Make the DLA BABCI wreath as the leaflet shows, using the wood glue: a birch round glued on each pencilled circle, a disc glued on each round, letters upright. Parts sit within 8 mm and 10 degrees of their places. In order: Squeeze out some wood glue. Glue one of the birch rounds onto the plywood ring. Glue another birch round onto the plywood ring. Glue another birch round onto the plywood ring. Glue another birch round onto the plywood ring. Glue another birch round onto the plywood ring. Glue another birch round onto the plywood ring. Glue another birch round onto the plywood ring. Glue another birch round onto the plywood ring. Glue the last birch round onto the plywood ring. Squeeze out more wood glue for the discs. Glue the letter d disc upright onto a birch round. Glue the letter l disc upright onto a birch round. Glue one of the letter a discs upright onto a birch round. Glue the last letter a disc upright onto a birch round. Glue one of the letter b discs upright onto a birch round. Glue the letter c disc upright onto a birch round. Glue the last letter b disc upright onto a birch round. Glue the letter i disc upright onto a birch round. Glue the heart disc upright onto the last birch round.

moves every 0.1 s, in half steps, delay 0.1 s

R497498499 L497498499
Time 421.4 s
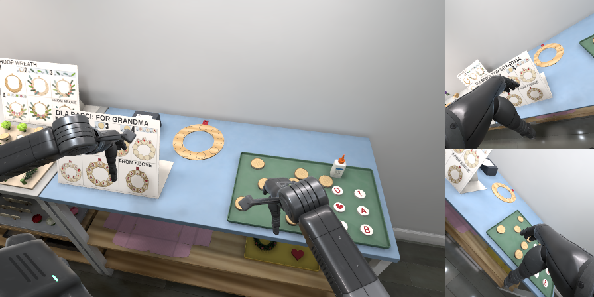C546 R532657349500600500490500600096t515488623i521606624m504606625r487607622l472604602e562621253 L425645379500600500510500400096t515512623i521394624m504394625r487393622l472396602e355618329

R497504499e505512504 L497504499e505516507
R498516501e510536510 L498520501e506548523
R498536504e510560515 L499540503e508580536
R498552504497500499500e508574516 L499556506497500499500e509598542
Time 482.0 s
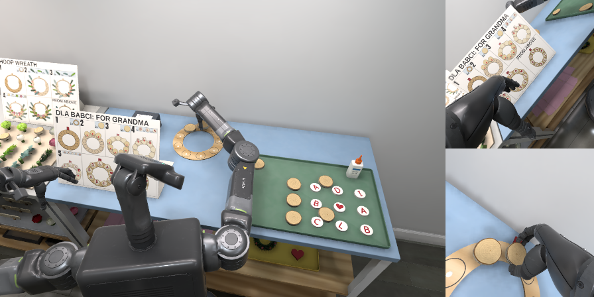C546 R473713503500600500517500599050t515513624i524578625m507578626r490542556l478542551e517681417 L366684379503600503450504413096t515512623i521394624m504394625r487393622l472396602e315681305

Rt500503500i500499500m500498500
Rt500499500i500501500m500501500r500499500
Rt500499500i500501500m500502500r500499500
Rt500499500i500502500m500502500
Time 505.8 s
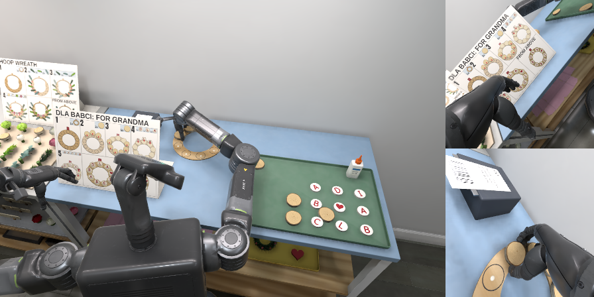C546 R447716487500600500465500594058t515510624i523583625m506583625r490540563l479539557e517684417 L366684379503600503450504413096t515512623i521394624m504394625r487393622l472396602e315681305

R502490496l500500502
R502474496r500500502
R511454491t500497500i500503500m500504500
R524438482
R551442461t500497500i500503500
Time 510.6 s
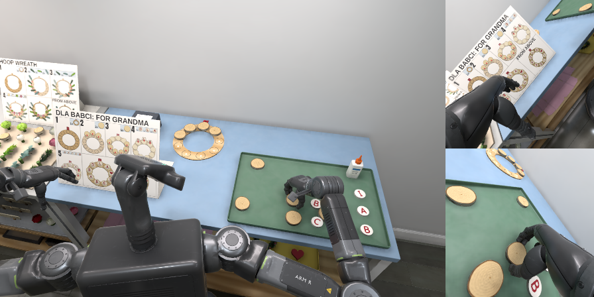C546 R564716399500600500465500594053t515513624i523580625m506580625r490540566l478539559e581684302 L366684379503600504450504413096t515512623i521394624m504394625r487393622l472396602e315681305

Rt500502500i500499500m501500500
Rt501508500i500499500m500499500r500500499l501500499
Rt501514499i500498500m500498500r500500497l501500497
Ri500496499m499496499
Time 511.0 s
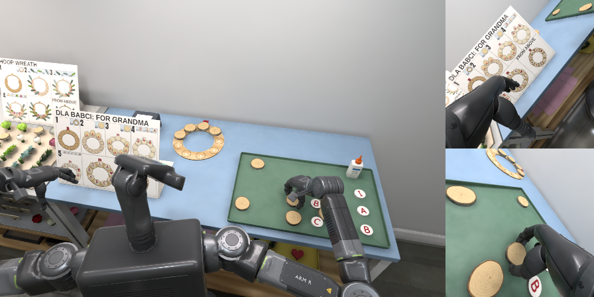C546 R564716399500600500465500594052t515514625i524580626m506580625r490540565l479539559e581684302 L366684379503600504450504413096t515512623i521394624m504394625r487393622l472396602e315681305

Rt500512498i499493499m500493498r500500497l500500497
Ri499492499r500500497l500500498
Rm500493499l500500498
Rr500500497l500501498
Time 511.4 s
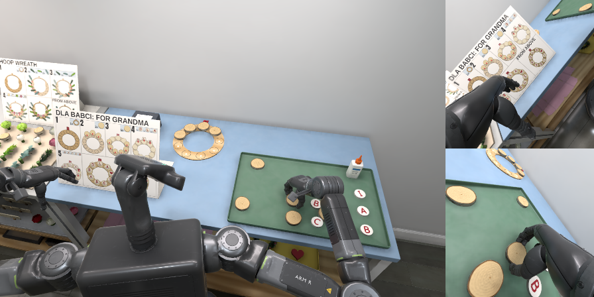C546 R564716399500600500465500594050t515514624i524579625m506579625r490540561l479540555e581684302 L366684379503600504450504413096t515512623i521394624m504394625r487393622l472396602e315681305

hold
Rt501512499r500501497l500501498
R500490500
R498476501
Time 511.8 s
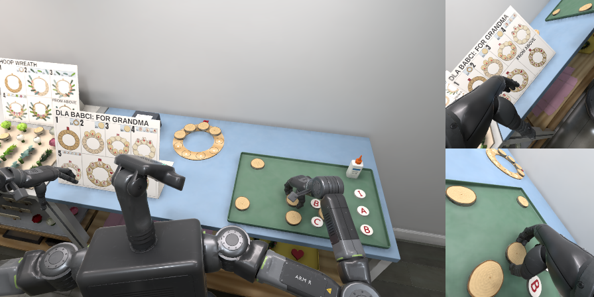C546 R564716399500600500465500594050t515514624i524579625m506579625r491541558l479541553e581684302 L366684379503600504450504413096t515512623i521394624m504394625r487393622l472396602e315681305

R488456507500498500500i500494500r499501499l500501498e509500522
R471442518499496498500e518500543
R438446537500492500500
R403468556500486500500i499494499r500501499
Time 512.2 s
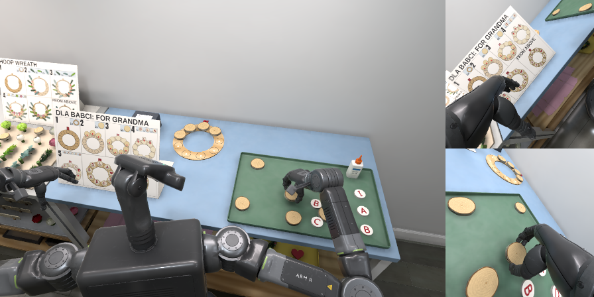C546 R561707401500600500464500593050t515514624i524579626m506579625r490542557l478542551e583684306 L366684379502600504450504413096t515512623i521394624m504394625r487393622l472396602e315681305

R377490571500482500500
R365498578500480500500
R363500579500480500500
R363498579500480500500
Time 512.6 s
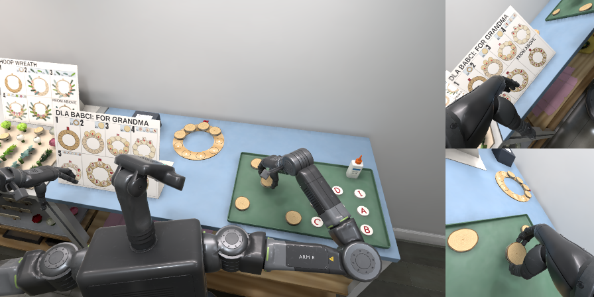C546 R537705414500600500453500588050t515514624i524579625m506579625r490542556l478542551e588682327 L366684379502600504450504413096t515512623i521394624m504394625r487393622l472396602e315681305

R363498579501480502500
R364498577501480502500
R364498577501480502500e446506662
R366498576502482499500
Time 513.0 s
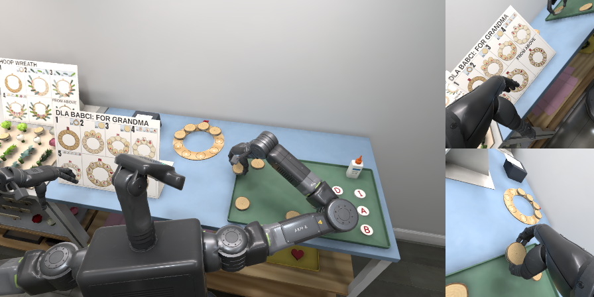C546 R510705429500600499441501581050t515514624i524579625m506579625r490542556l478542551e584684361 L366684379502600503450504413096t515512623i521394624m504394625r487393622l472396602e315681305

R364498577503482501500
R364500577503482501500
R367504574501484502500
R375508572502488499500e397496599
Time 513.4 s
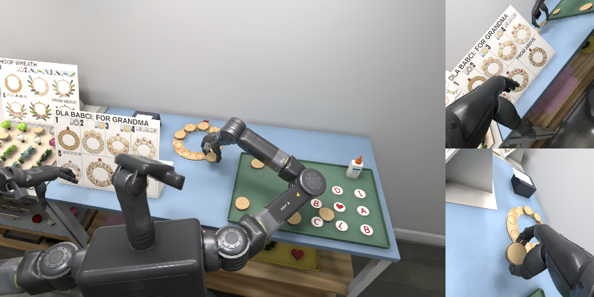C546 R483705444500600499432501573050t515514624i524579625m506579625r490542556l478542551e568684389 L366684379502600503450504413096t515512623i521394624m504394625r487393622l472396602e315681305

R389512563e404496577
R407512554503498501500e417496560
R432510538
R454508529
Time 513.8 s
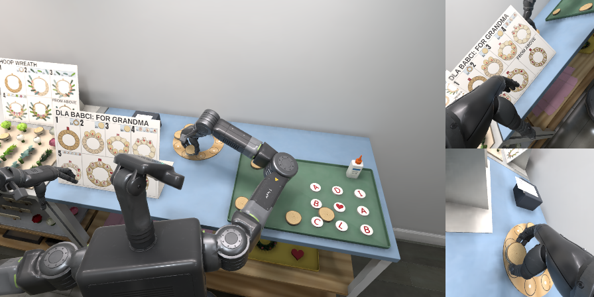C546 R462708455500600499429501570050t515514624i524579625m506579625r490542556l478542551e548684406 L366685379503600503450504413096t515512623i521394624m504394625r487393622l472396602e315681305

R476502518
hold
hold
hold
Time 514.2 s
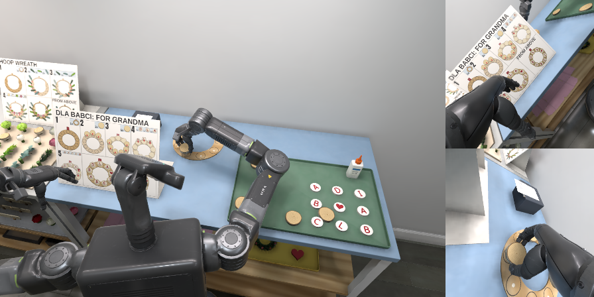C546 R457709458500600500429500570050t515514624i524579625m506579625r490542556l478542551e542684409 L366684379503600503450504413096t515512623i521394624m504394625r487393622l472396602e315681305

hold
hold
R503498498
R505498497
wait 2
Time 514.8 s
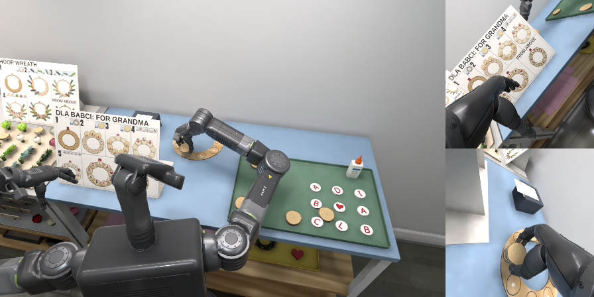C546 R457709458500600500429500570050t515514624i524579625m506579625r490542556l478542551e542684409 L366684379503600503450504413096t515512623i521394624m504394625r487393622l472396602e315681305

hold
R501506497
R501518497
R501526497
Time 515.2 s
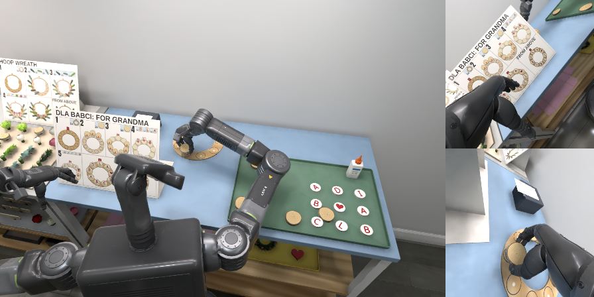C546 R457710458500600500429500570050t515514624i524579625m506579625r490542556l478542551e543685409 L366684379503600503450504413096t515512623i521394624m504394625r487393622l472396602e315681305

R502526499
R501520497
R501516497t501510499i500496500m500496499r500501500
Rt500503500i500499500m500499500r500501500
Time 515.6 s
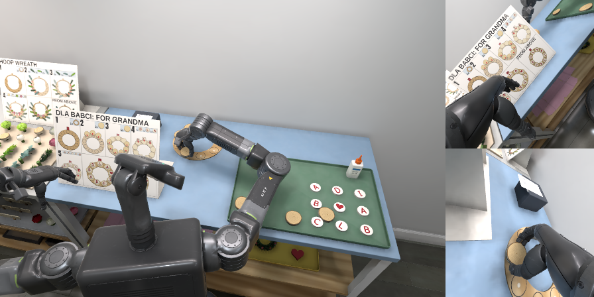C546 R457715458500600500429500570050t515514624i524579625m506579625r490543556l478542551e543687409 L366684379503600503450504413096t515512623i521394624m504394625r487393622l472396602e315681305

R502502499t500499500i500501500m500501500r500499500
Rt500499500i500501500m500501500r500499500
Rt500498500i500502500m500502500
Rt500498500i500502500m500502500
Rt500498500i500502500m500502500
Rr500499502l500499502
Rr500499504l500499503
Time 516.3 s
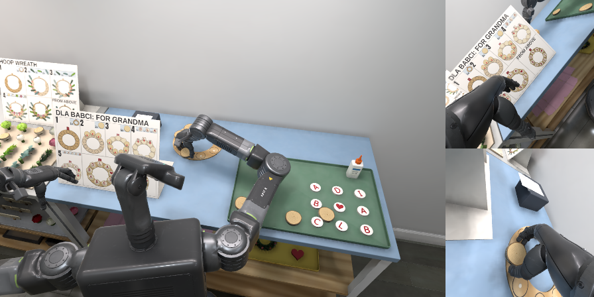C546 R457716458500600500429500570057t515510625i524582626m506582625r490542556l478541551e543688409 L366684379503600503450504413096t515512623i521394624m504394625r487393622l472396602e315681305

Rl501498506
Rr500499506l500499504
Rl500500502
Rr500500504l500500502
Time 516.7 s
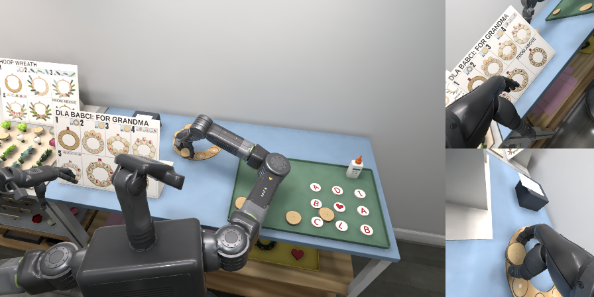C546 R457716458500600500429500570058t515510625i524583626m506583625r490540563l478540556e543688409 L366684379503600503450504413096t515512623i521394624m504394625r487393622l472396602e315681305

Rr500500502
R502490499t500501500r500500502
R502478499l500500501
R510458496500498500500t500497500i500504500m500504500
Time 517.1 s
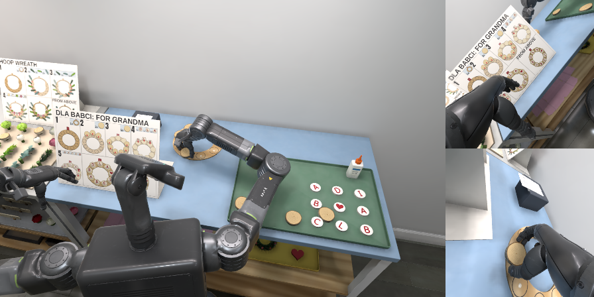C546 R457715458500600500429500570058t515510625i524583626m506583625r490540565l478540558e543687409 L366684379503600503450504413096t515512623i521394624m504394625r487393622l472396602e315681305

R522442493500496500500l501500501
R552444488500492500500l501499501
R590462481500484500500e563490460
R622484475500478500500e586504441
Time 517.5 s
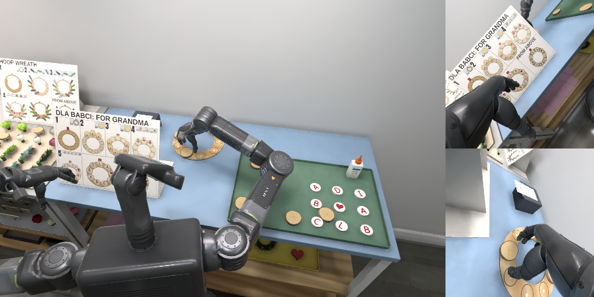C546 R466705456500600500425500566064t515508625i524586626m506586625r490540566l479539559e549684406 L366684379503600503450504413096t515512623i521394624m504394625r487393622l472396602e315681305

R637494470500476500500e591510431
R639500469498474501500e585514425
R639500469498474501500
R642500470500476500500
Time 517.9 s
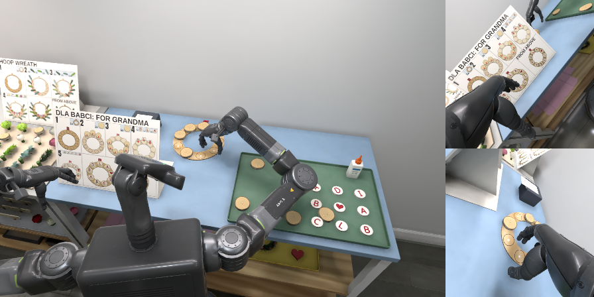C546 R492704451500600500415500553064t515508625i524586626m506586625r490540566l479539559e566686391 L366684379503600503450504413096t515512623i521394624m504394625r487393622l472396602e315681305

R641502468499478498500
R633506470499484498500
R623510474500490500500
R607514478500494500500
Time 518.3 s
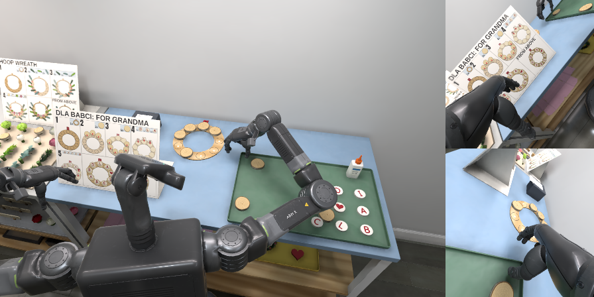C546 R515706447500600500410500543064t515508625i524586626m506586625r490540566l479539559e575687380 L366684379503600503450504413096t515512623i521394624m504394625r487393622l472396602e315681305

R589512479
R566508484
R545506488
R526502493
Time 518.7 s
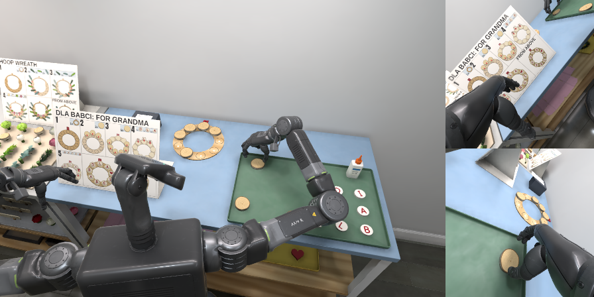C546 R532708444500600501409499541064t515507625i524586626m506586625r490540566l479539559e581687370 L366684379503600503450504413096t515512623i521394624m504394625r487393622l472396602e315681305

hold
R503498498
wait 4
R496498498
hold
